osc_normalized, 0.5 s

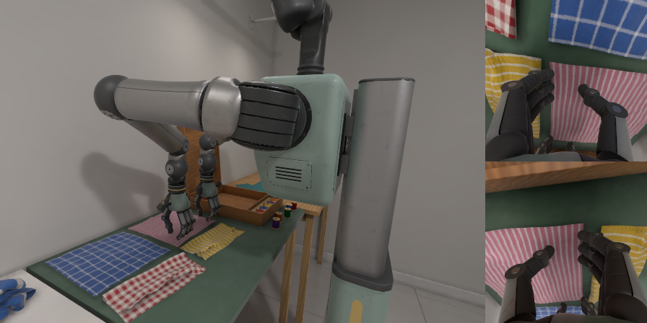R 481 -167 39, 0 0 -100, -100 0 0, 38, tips 0 -28 145, 23 27 147, 0 27 147, -23 27 147. L 474 16 38, -1 0 -100, 100 5 -1, 37, tips 0 29 145, 23 -27 146, 0 -26 147, -23 -27 146. Base. Camera -90 622 437, 45 -88 -16, -88 -47 5

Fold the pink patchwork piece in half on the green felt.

[-0.002, 0.003, -0.136, -0.001, 0.005, 0.010, 0.41, 0.000, 0.000, 0.000, 0.000, 0.000, 0.000, 0.000, 0.000, 0.000, 0.000, 0.000, 0.000, -0.006, -0.001, -0.132, 0.001, 0.003, 0.011, 0.40, 0.000, 0.000, 0.000, 0.000, 0.000, 0.000, 0.000, 0.000, 0.000, 0.000, 0.000, 0.000, 0.000, 0.000, 0.000]
